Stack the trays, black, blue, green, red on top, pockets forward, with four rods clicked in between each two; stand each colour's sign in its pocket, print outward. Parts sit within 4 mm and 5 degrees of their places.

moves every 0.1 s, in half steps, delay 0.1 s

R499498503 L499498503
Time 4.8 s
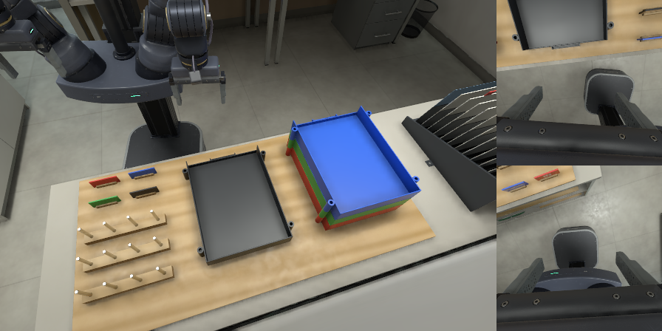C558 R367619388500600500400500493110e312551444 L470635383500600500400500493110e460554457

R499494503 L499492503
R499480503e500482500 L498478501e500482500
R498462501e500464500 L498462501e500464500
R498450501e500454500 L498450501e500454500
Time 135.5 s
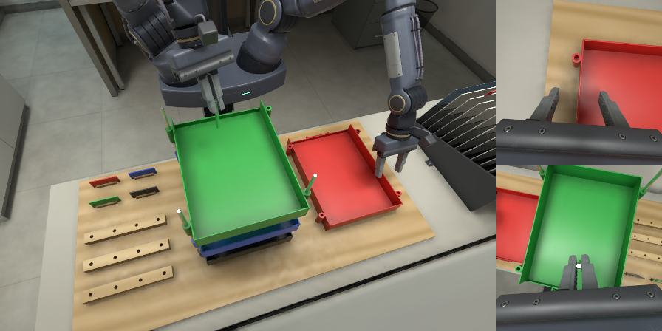C558 R491603348524591465418500443006e417536416 L611673347511591459404500473060e583566424

R589508567499490498500
R584508563499490498500
R574510559502492499500
R560510549502494499500e536504479
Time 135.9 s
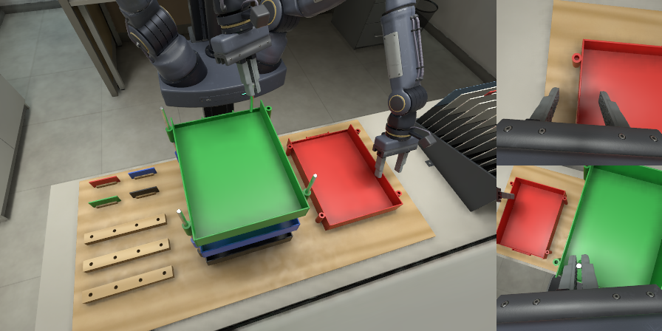C558 R507605360526591466421500438006e423536414 L611673347511591459404500473060e583566424

R540514532
R517516515499498498500
R503514505
R497506502
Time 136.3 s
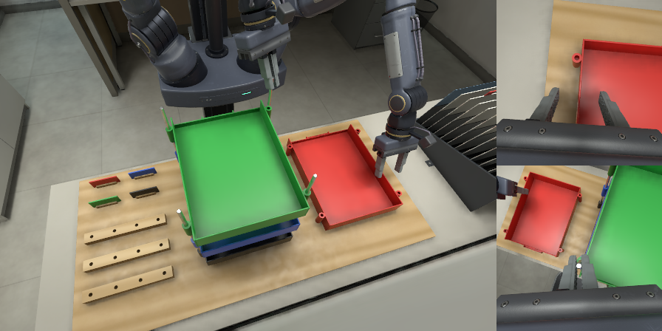C558 R517608367527591467423500436006e429536411 L611673347511591459404500473060e583566424

hold
hold
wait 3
R496498501
hold
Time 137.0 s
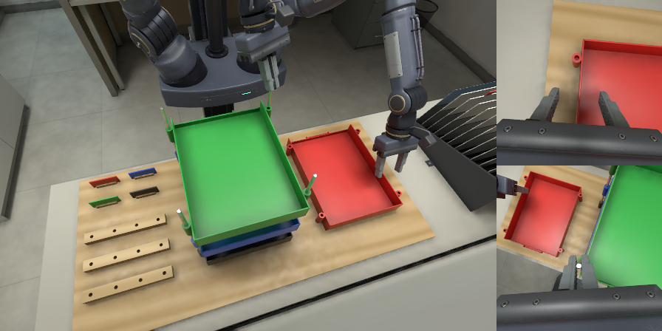C558 R517609367527591467423500436006e428536411 L611673347511591459404500473060e583566424

hold
hold
R498504501
R497508499
R497512499
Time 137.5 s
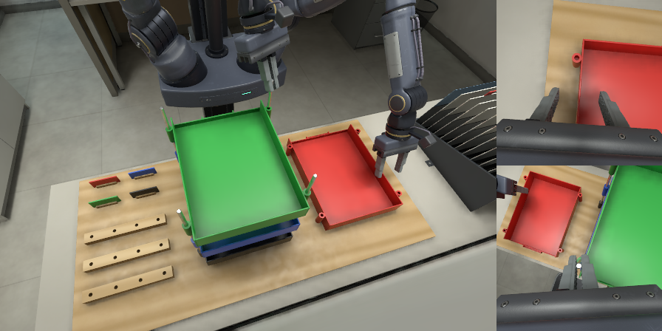C558 R517610367527591467423500436006e429536410 L611673347511591459404500473060e583566424

R497516502
R497520502
R497522502
R498518501
